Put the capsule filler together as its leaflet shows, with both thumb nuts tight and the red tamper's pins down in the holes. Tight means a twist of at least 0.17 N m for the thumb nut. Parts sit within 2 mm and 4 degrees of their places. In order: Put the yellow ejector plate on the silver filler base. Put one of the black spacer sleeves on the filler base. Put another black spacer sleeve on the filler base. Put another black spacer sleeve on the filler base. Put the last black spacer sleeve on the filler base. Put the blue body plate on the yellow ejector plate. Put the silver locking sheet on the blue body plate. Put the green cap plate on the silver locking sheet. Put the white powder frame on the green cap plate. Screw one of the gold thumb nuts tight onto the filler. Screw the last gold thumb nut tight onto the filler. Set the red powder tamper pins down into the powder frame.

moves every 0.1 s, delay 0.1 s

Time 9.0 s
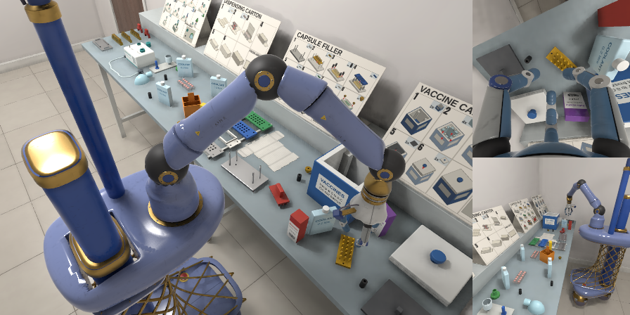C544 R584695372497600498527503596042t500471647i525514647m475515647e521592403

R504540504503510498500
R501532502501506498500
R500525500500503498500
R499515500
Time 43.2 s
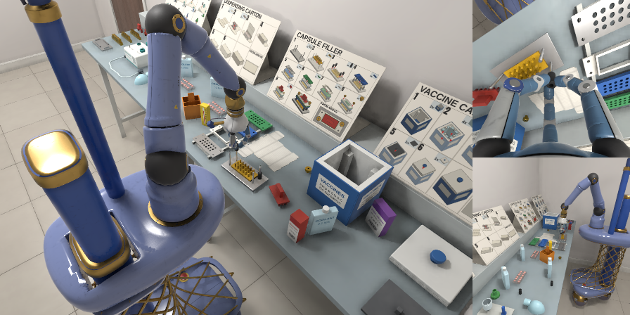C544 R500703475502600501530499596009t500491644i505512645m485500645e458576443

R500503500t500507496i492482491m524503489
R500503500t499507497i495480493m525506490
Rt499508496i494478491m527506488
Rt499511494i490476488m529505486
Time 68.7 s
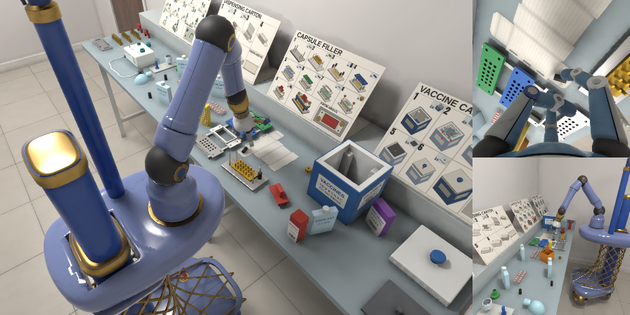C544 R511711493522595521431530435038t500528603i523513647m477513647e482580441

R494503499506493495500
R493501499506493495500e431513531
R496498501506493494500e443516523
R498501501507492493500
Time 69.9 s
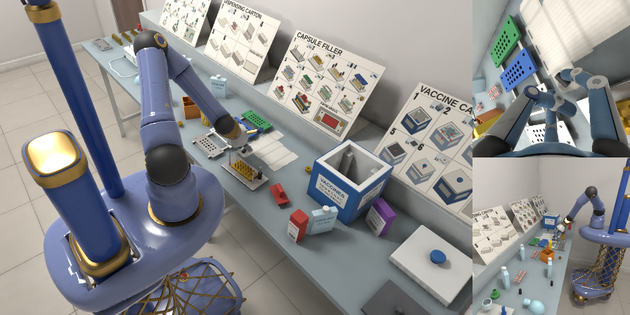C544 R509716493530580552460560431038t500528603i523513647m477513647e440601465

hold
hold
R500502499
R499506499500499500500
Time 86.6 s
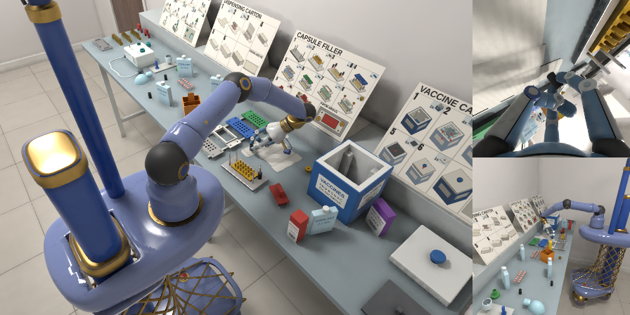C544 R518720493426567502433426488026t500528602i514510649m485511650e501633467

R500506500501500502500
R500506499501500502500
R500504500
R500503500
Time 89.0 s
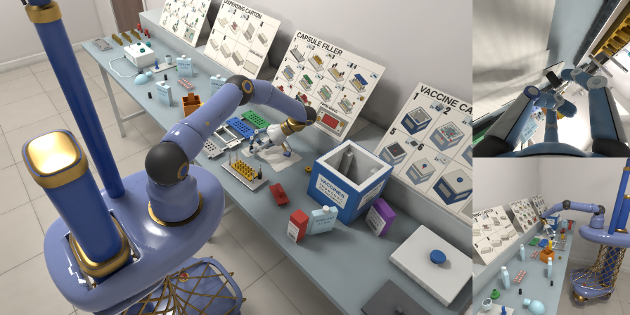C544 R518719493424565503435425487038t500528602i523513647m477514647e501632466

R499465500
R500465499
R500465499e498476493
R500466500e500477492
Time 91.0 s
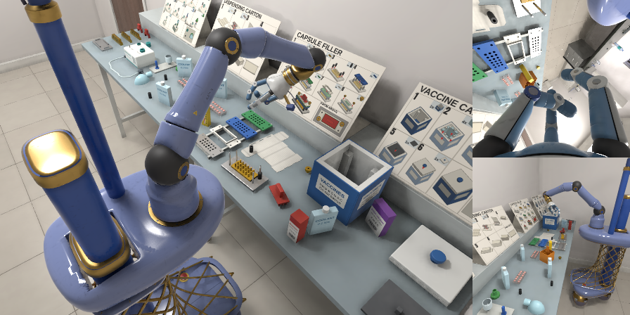C544 R514663487425566503435425487038t500528602i523513647m477514647e492593451

R502504512509502497500
R504506518513504494500
R506505525517507492500
R509504531520509490500
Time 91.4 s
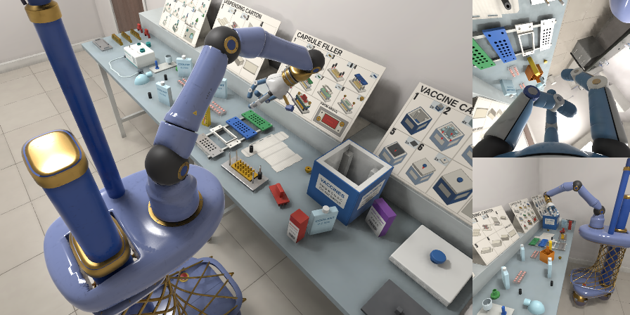C544 R516666495430569520428434478038t500528602i523513647m477514647e491591449

R514502534522511487500
R520499536523514484500
R527496536523518482500
R534494531521522480500e490482484
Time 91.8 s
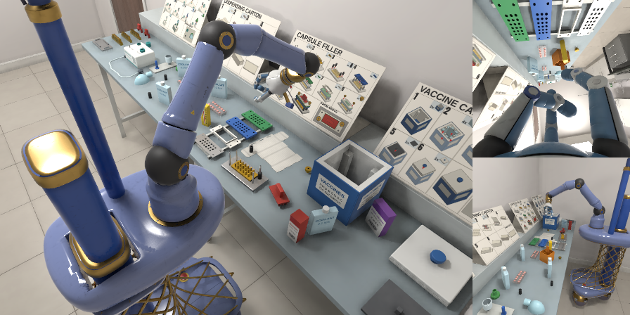C544 R525666512453569555412459476038t500528602i523513647m477514647e488586446

R540492522518525479500e489480481
R545492509514529479500e487480481
R548495494508532479500e485481480
R546500476500533480500e485482479
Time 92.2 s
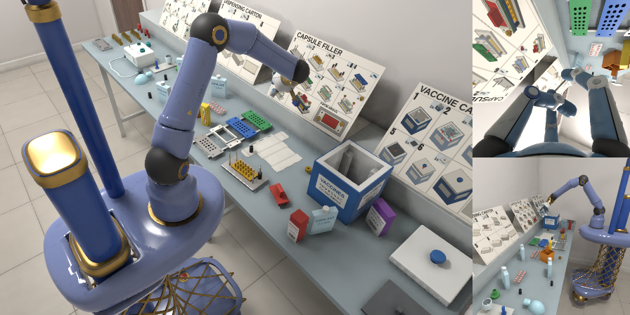C544 R545664518502563578401491510038t500528602i523513647m477514647e483578438

R540502464495532481500e485482478
R528495468492525481500e487484477
R515488479489515482500e489486478
R502487485486508485500e490488480
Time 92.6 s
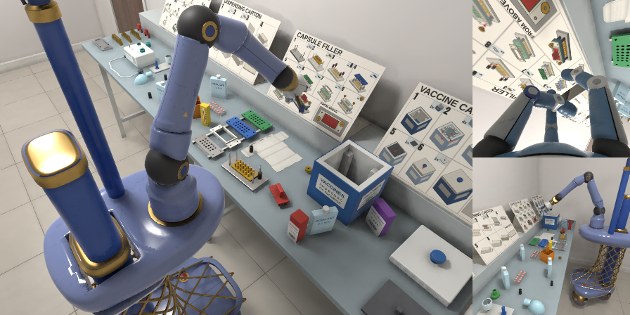C544 R559662506545563563412521542038t500528602i523513647m477514647e479571429

R490491486483504490500e490490481
R479497485481501496500e490491483
R470501486480497501500e490492484
R461504487481493505500e490493485
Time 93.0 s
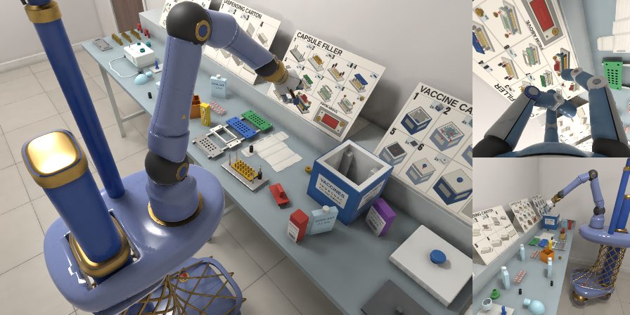C544 R552661499551573545415539534038t500528602i523513647m477514647e474567421

R455506489482490508500e491494485
R453505492484488509500e492495487
R453503494487487510500e492496489
R455502495489487511500
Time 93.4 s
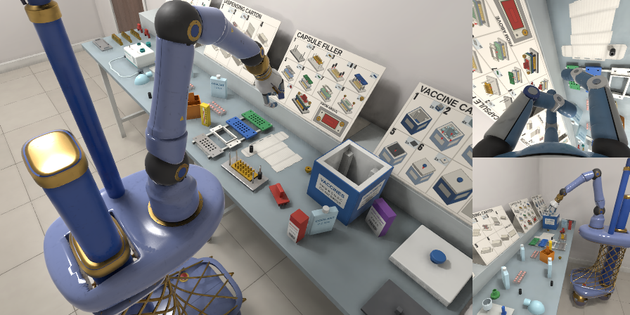C544 R531663494536587534407534510038t500528602i523513647m477514647e470565415

R461501496492488510500
R468500497494489508500
R476499498496491506500
R485499499498495504500
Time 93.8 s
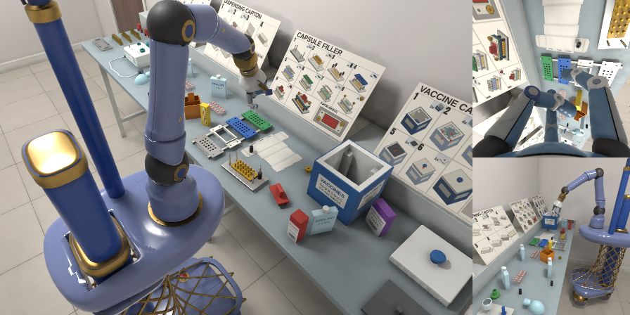C544 R517663493520593530403524493038t500528602i523513647m477514647e468564412

R493499500499498503500
hold
hold
R501512500498500501500t500496509i495497500m505497500
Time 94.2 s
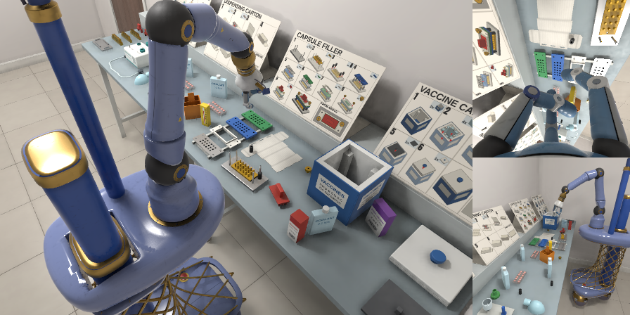C544 R515663493517594529403521491038t500528602i523513647m477514647e468564412

R501524500496500502500t500464539i497498500m503498500
R502535501494500503500t500455541
R501541501493500504500t500459530
R501545501491500506500t500476511
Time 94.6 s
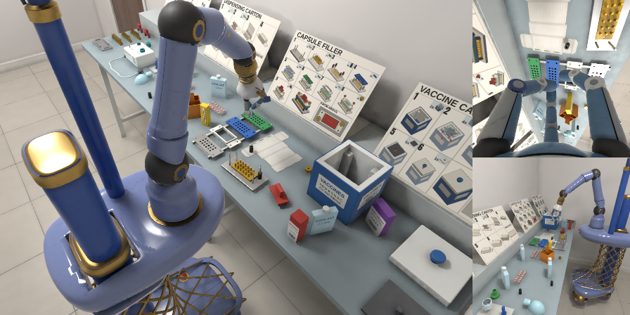C544 R515677492513597521402516489023t500487643i520512647m480512647e475567421

R502546502490500506500
R502547502489500506500
R501546501490500506500
R500541501493500505500
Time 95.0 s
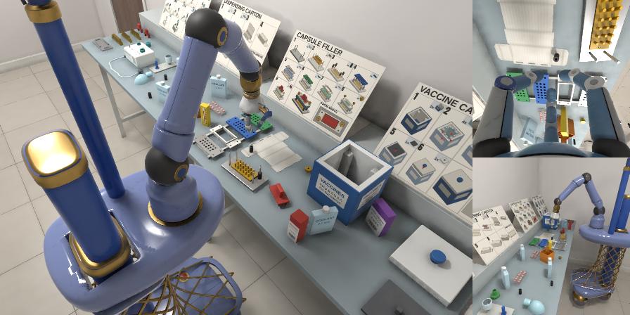C544 R515698492503600505401504487030t500477647i520512647m480512647e486578436

R501534501495500503500e511521523
R500527500497500501500
R500520500499500500500
R500511500
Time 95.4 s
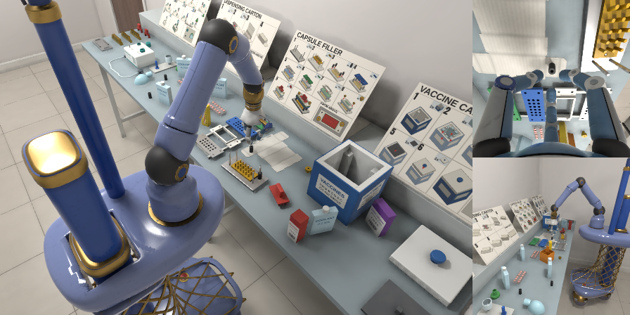C544 R515711492500600500401500487030t500477647i520512647m480512647e490586444

R500504500500500500500
hold
hold
R499507501
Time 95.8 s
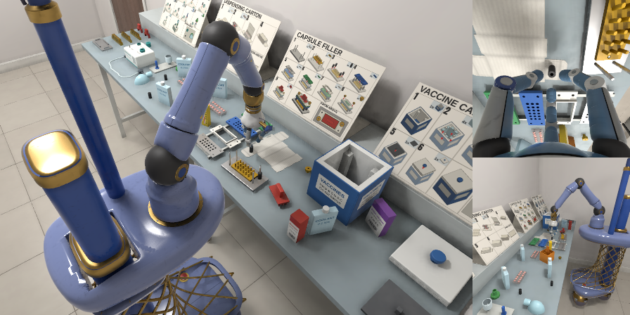C544 R515712492500600500401500487030t500477647i520512647m480512647e490586445

R497514502
R498517501
R499517500
R500513500
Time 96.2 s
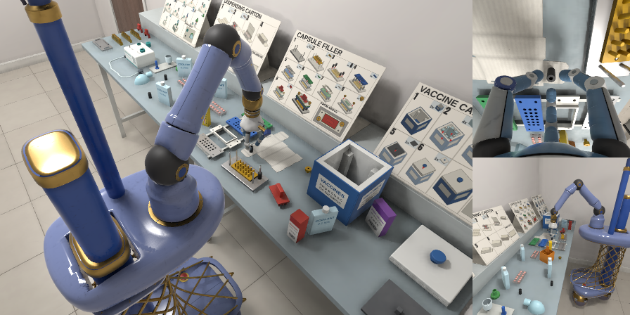C544 R514719493500600499401500487030t500477647i520512647m480512647e492590448

R500507500
hold
R500500500
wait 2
Rt500506500i495497500m506497500
Rt500511500i490494500m510494500
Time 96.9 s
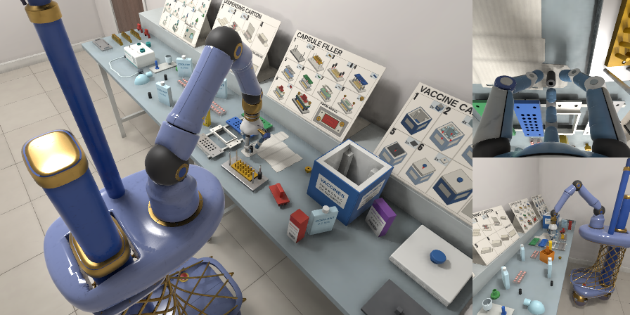C544 R514721493500600500401500487030t500477647i520512647m480512647e492591449

Rt500503499i496497498m504497498
Rt500507497i490494495m510494495
Rt500504500i496498500m504498500
Rt500504499i496498499m504498499
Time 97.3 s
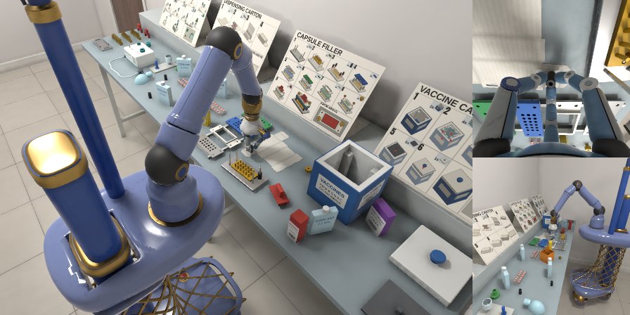C544 R514721493500600500401500487012t500485645i512507645m488507645e492591449

Rt500508497i490494495m510494495
Rt500513492i483490488m517490488
Ri484490489m516490489
Rt500512493i485491490m515491490
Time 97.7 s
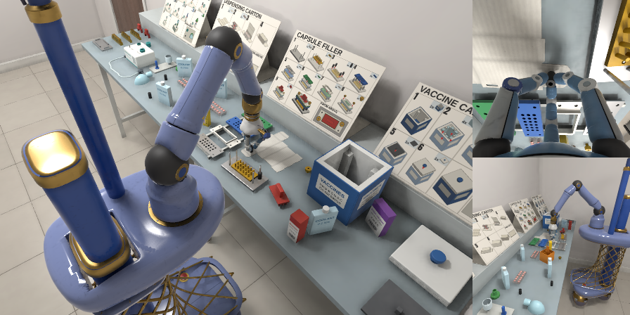C544 R514721493500600500401500487009t500486646i510506645m490507645e492591449

Rt500512494i486491491
hold
hold
R500488499
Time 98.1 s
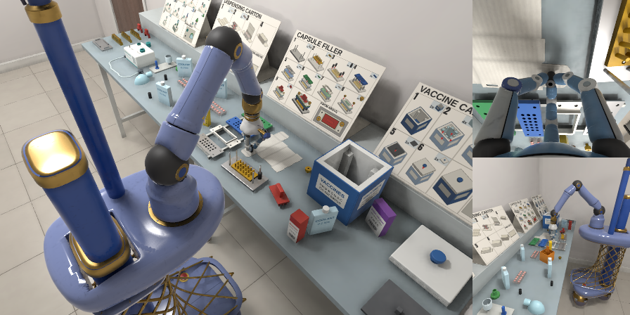C544 R514721493500600500401500487009t500486646i510506645m490506645e492591449

R500476499501499500500
R498466498502498498500
R496459496503498497500
R491456492503497497500
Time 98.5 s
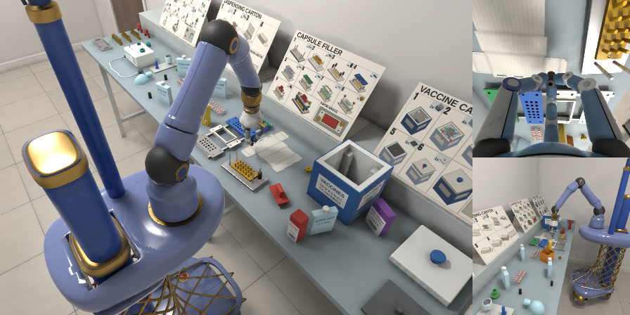C544 R513706492503600503401503485009t500486646i510506645m490506645e488582441

R487459486502497497500
R479471479500497499500m514490491
R472486473497497501500
R474499474496497501500
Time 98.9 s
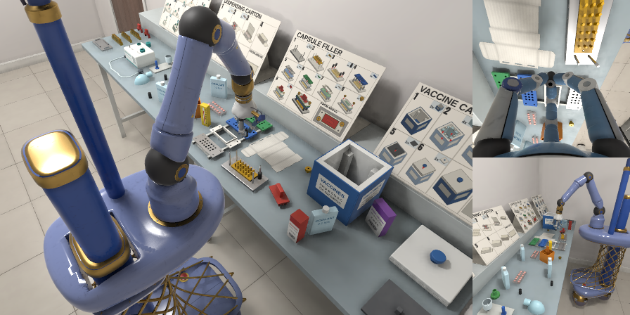C544 R505693483505600504402506480009t500486646i510506645m490506645e478571429

R478507478497498501500
R486514487498499501500
R495516495e501504511
R499512499
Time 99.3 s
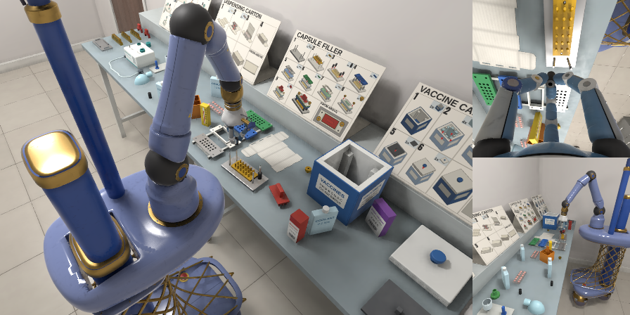C544 R499698477505600502402505478009t500486646i510506645m490506645e476571429

R499505500
R500501499i487490491
hold
hold
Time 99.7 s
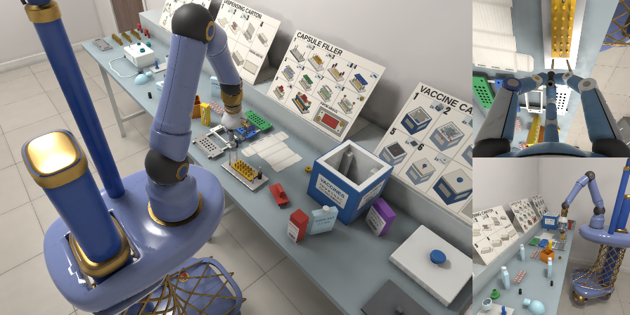C544 R499700477504600501402505478009t500486646i511506645m490506645e477571430

hold
R500503499500499499500
R500506497
R500506498500500499500
R501505499
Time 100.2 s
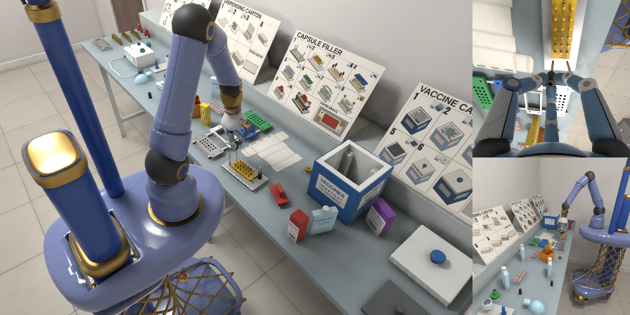C544 R499701476505600501403506477009t500486646i511506645m490506645e477572431

R500504500
R500503500
R500502500
R500503500
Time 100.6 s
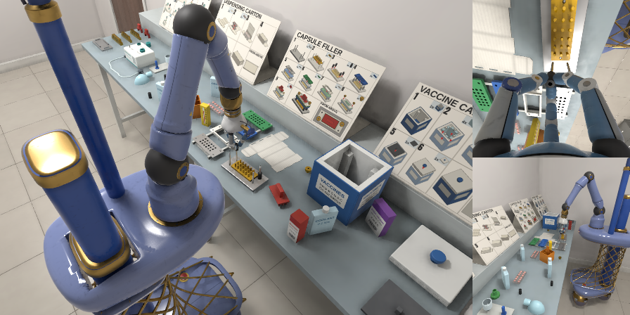C544 R499703476506600501403506478009t500486646i511506645m490506645e477573432

R500503500
R500502499
R500501499t500513493m513490491
hold
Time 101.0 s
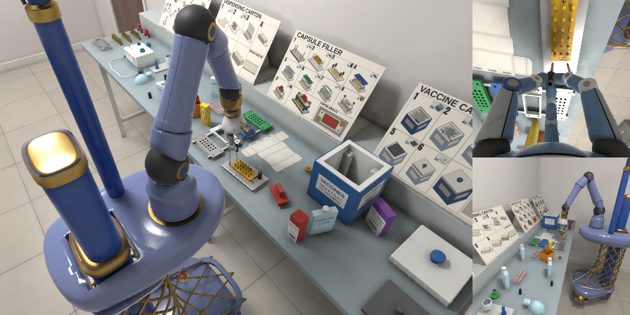C544 R499704476506600501403506478009t500486646i511506645m490506645e477573433

hold
R500505500
R500512500
R501518501
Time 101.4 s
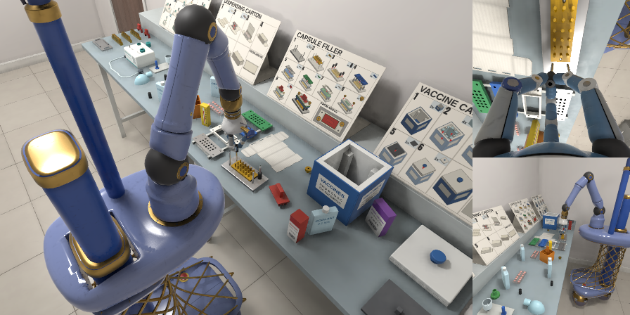C544 R499706476506600501403506478009t500486646i511506645m489506645e478574435

R500522501
R500522500
R500518500
R500512500
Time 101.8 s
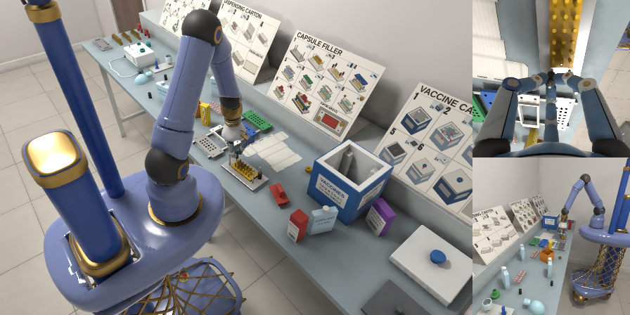C544 R499715476506600501403506478009t500486646i511506645m489506645e481579442

R500506500
R500502500
hold
hold
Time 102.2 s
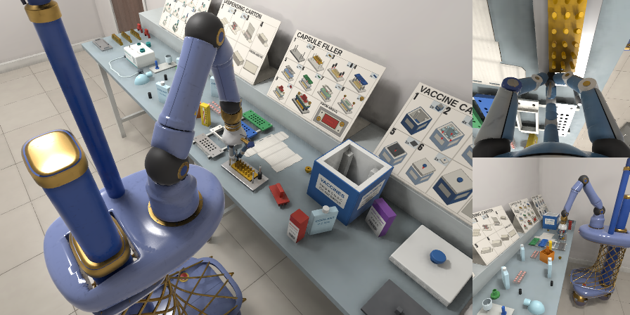C544 R499718476506600501403506478010t500485646i511506645m489506645e481580443

Rt500507497i493495496m507495496
Rt500501500i499500500m501500500
Rt500499500i501500500m499500500
Rt500499500i501501500m499501500
Rt500498499i502501499m498501499
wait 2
Ri501501500m499501500
R500500500i502501501m498501501
Rt500499501
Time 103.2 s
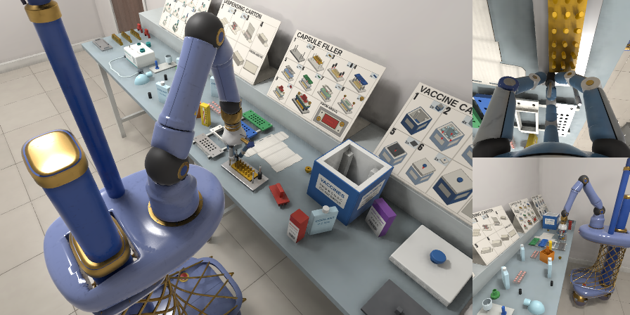C544 R499718476506600501403506478019t500482646i515508646m485508646e481580443

Ri502501502m498501502
hold
Ri501501501m499501501
R500493500t500495500i504503500m496503500
R500480500
R500467499501500500500
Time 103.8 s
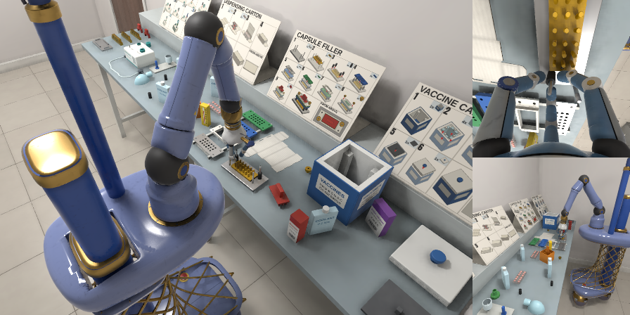C544 R499714476506600501403506478027t500478647i518511647m482511647e480578440

R499457498502500499500t500499500
R494455502505500498500m499500500
R485460508510501497500
R478471513514502496500
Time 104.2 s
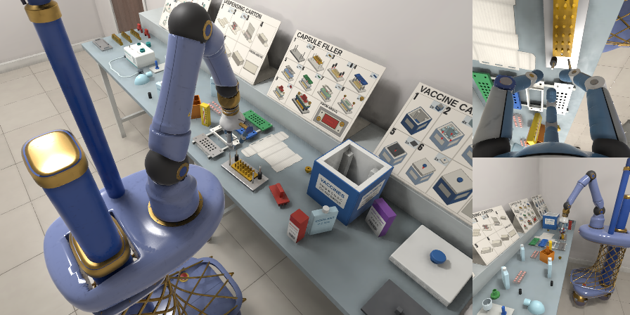C544 R496696478509599511403511479030t500477647i520512647m480511647e472568424

R474482516516502496500
R471490519517501498500
R468495522517501500500
R473498517513500501500
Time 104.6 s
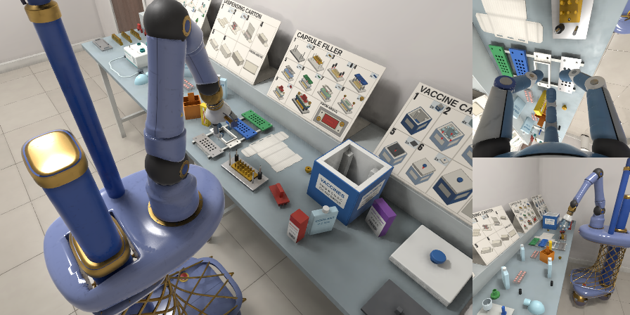C544 R484690486514593534403520486030t500477647i520512647m480511647e463565419

R486500508507500501500
R497500502
R500500500
hold
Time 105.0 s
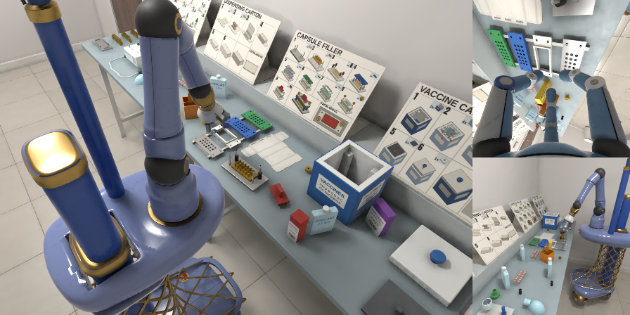C544 R480690489513591540403520487030t500477647i520512647m480511647e460565419

hold
B500501500
B500504500
B500509500
B500514500
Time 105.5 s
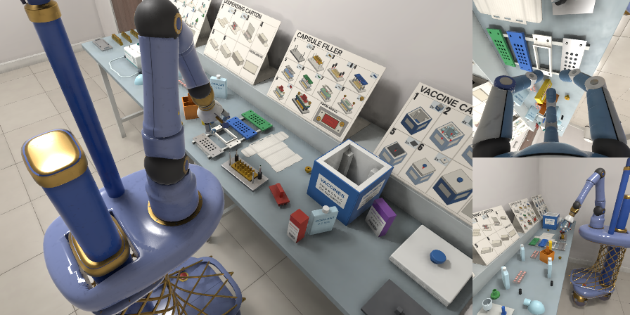C544 R479690490513591540403520487030t500477647i520512647m480511647e459565420

B500519500
B500524500
B500528499
B501532499
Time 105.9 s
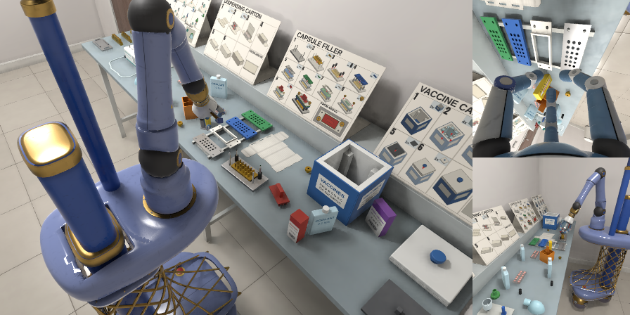C544 R473690498513591540403520487030t500477647i520512647m480511647e453565428

B501536500
B500540500
B500542500
B500544500
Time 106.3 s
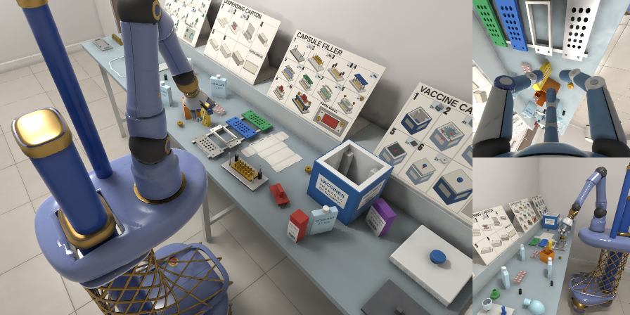C544 R462690512513591540403520487030t500477647i520512647m480511647e442565442

B500547499
B501549499
B501550500
B500551500
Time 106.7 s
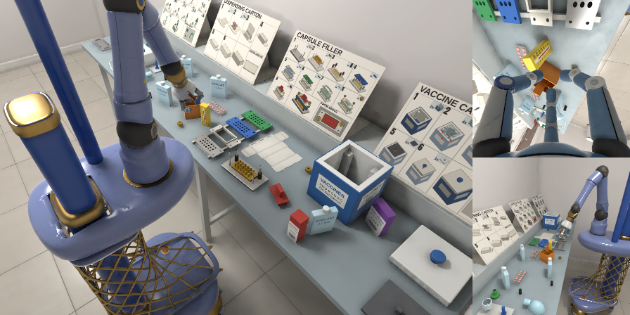C544 R450690528513591539403520487030t500477647i520512647m480511647e429565459

B500551499
B500551499
B500550500
B501549500
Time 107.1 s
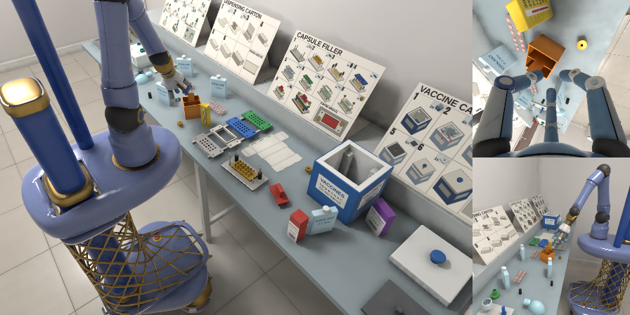C544 R436690546513591539403520487030t500477647i520512647m480511647e416565476

B501548500
B500546500
B500543499
B500540499
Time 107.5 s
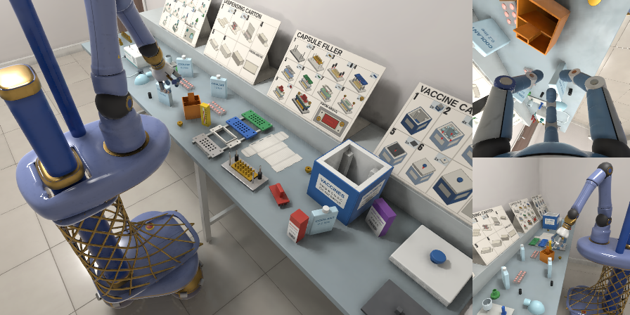C544 R423690562514591539403520488030t500477647i520512647m480511647e403565492

B500536500
B500533500
B501529500
B501525500
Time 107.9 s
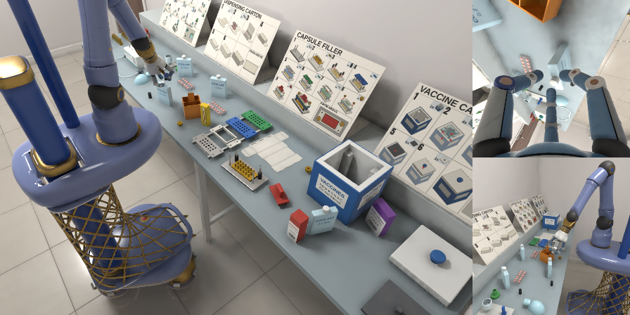C544 R415690574514591539403520488030t500477647i520512647m480511647e394565504

B500520500
B500515500
B500510499
B500505499
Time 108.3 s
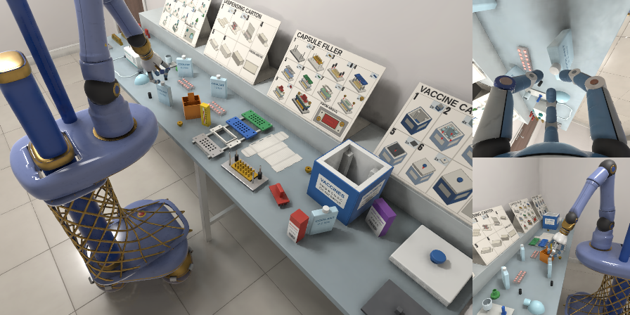C544 R411690579514591539403520488030t500477647i520512647m480511647e390565509

hold
hold
hold
hold
R490501507499500502500
